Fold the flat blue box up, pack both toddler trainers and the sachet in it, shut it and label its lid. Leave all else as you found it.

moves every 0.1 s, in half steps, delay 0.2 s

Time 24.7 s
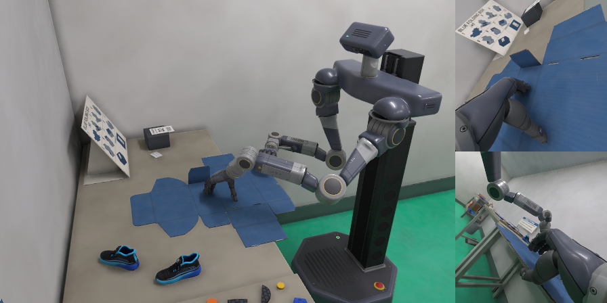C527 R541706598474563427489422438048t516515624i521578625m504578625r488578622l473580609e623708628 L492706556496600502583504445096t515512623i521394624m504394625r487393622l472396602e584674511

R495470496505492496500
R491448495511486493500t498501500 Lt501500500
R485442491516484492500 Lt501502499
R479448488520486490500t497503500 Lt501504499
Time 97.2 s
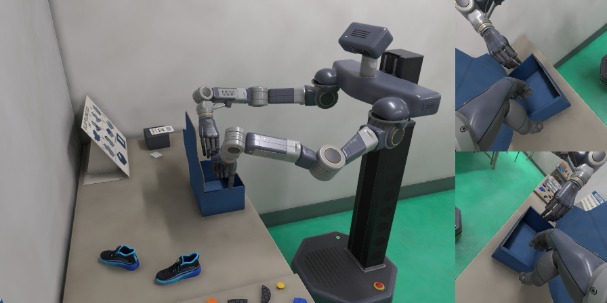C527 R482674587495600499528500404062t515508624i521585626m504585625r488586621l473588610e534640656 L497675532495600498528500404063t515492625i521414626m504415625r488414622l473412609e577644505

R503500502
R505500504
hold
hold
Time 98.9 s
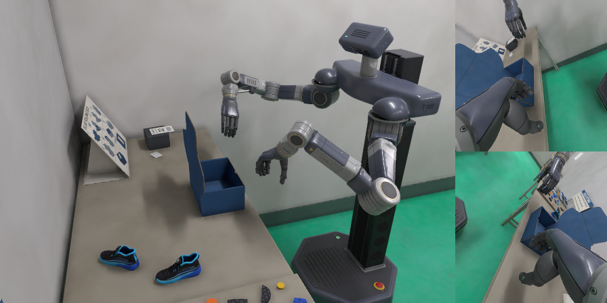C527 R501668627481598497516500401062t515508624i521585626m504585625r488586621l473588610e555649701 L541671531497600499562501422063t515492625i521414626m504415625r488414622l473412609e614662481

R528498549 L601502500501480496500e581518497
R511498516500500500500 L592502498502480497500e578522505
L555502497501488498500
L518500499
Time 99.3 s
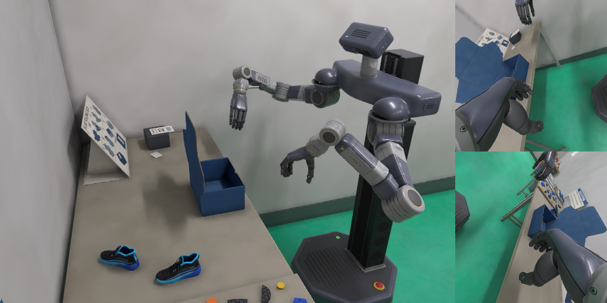C527 R510668643476597497511500401062t515508624i521585626m504585625r488586621l473588610e569653711 L564671531499600499574500433063t515492625i521414626m504415625r488414622l473412609e633668479

hold
hold
hold
L503500500
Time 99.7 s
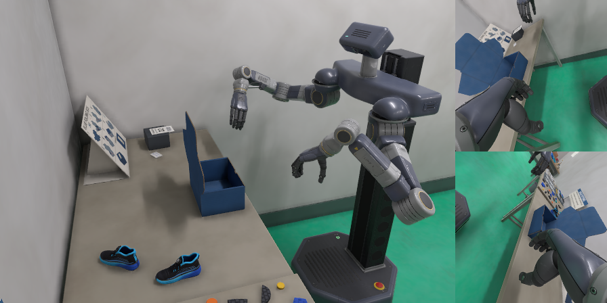C527 R509668643476597497511500401062t515508624i521585626m504585625r488586621l473588610e569653711 L570672531500600500578500437063t515492625i521414626m504415625r488414622l473412609e639670480

hold
R501498498
hold
hold
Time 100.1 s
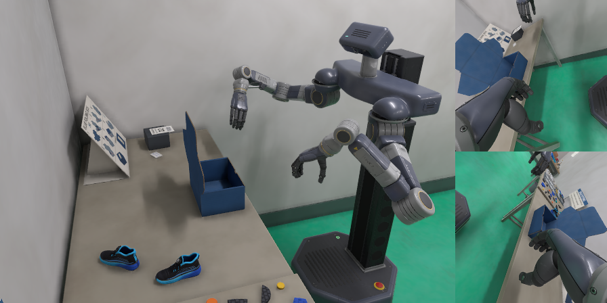C527 R510668643476597497511500401062t515508624i521585626m504585625r488586621l473588610e569653711 L571672531500600500578500437063t515492625i521414626m504415625r488414622l473412609e639670480

hold
B503499500
B513495499
B526491499
B539487498
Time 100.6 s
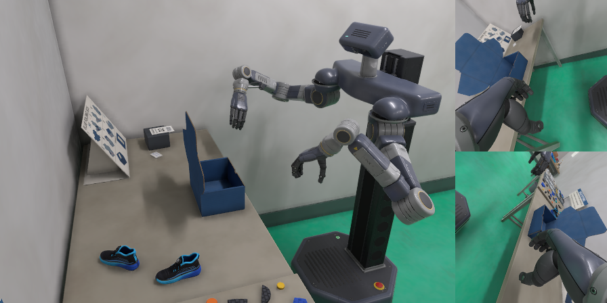C527 R509668643476597497511500401062t515508624i521585626m504585625r488586621l473588610e569653711 L570672531500600500578500437063t515492625i521414626m504415625r488414622l473412609e638670480

B547484498
B550482497
B548482498
B543484498
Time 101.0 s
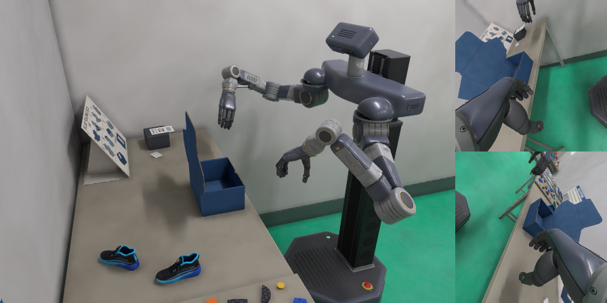C527 R493668644476597497511500401062t515508624i521585626m504585625r488586621l473588610e553653712 L553672532500600500577500437063t515492625i521414626m504415625r488414622l473412609e621670481

B534488498
B522493498
hold
hold
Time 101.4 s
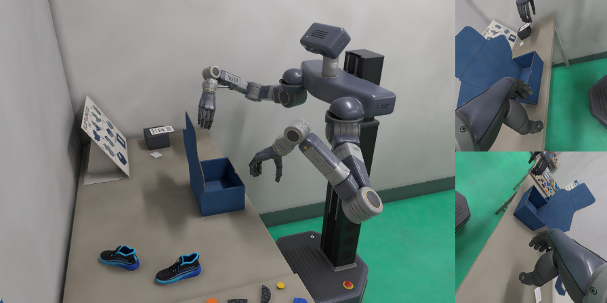C527 R472668647476597497510500400062t515508624i521585626m504585625r488586621l473588610e533653714 L532672535500600500577500436063t515492625i521414626m504415625r488414622l473412609e600670483

hold
hold
hold
hold
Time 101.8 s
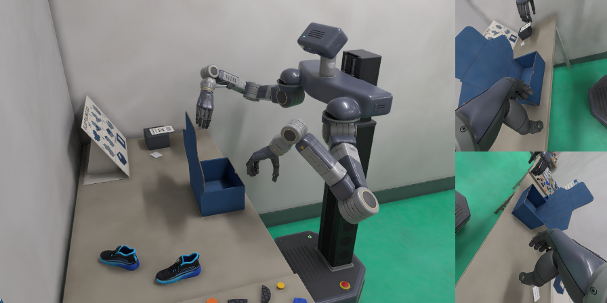C527 R472667647476597497510500400062t515508624i521585626m504585625r488586621l473588610e532653714 L531672534499600500577500436063t515492625i521414626m504415625r488414622l473412609e598670483

hold
hold
hold
hold
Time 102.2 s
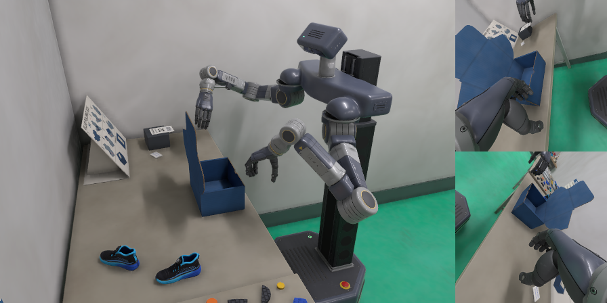C527 R470668647476597497510500400062t515508624i521585626m504585625r488586621l473588610e531653714 L530672534500600500577500436063t515492625i521414626m504415625r488414622l473412609e598670483

R462500481498514496500t500504500i500496500m500496500r500496500l499497500
R424500461498530493500t500505500i500498500m500499500l499496500
R412500454497534490500t500503500i500498500m500497500l499499500e441472462
R413500455496534492500t500505500i500498500l500499499e445470460
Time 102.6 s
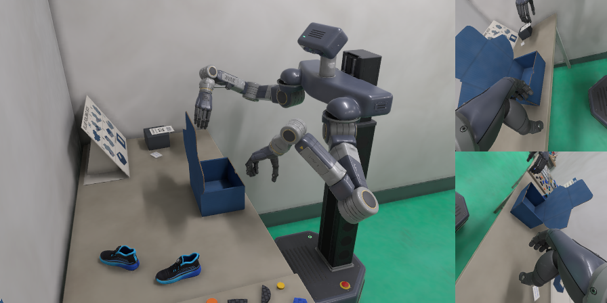C527 R467668646477597498505499400061t515509624i521584626m504585625r488586621l473587610e529652713 L530672534500600500577500436063t515492625i521414626m504415625r488414622l473412609e598670483

R416504465498534493500t501511499i500494500m500496500
R418512475498534493500t500502500i500499500m500499500
R420522486496536492500t500497500
R421530497496536492500
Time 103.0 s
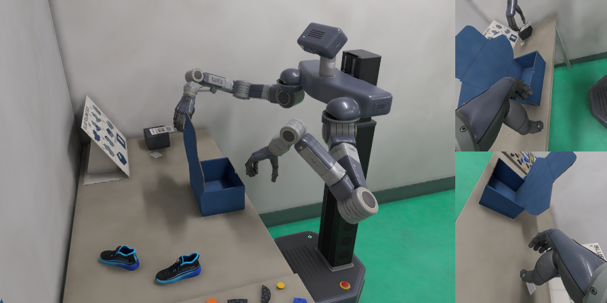C527 R448669637484599501480498402051t515515624i521581626m504582625r488583621l473584609e516647704 L530672534500600500577500436063t515492625i521414626m504415625r488414622l473412609e598670483

R425540512496534495500e476502469
R426548524496534495500e482500474
R429554533498536493500e479504468
R430558534498536493500
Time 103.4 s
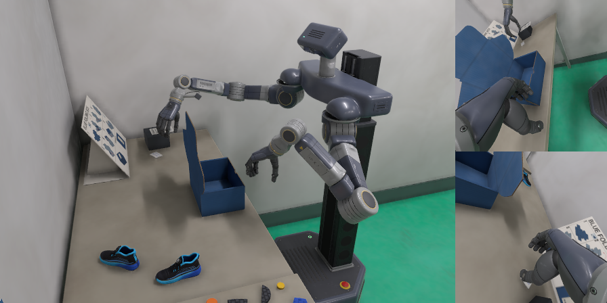C527 R431675636491600502455497411053t515513624i521581626m504581625r488583621l473584609e509646695 L530672534500600500577500436063t515492625i521414626m504415625r488414622l473412609e598670483

R431560537496534492500
R435554535498532493500
R461532521500520497500
R489510507500508500500
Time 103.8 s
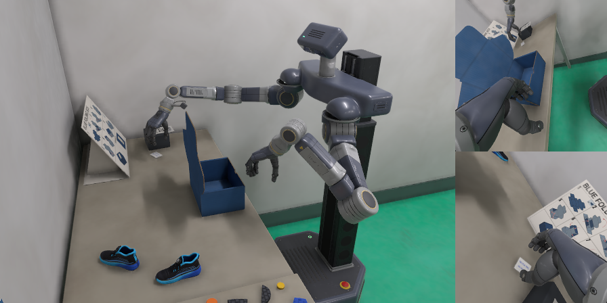C527 R415688643498600501433499426054t515513624i521581626m504581625r488583621l473584609e504648687 L530672534500600500577500436063t515492625i521414626m504415625r488414622l473412609e598670483

R502500504
hold
hold
hold
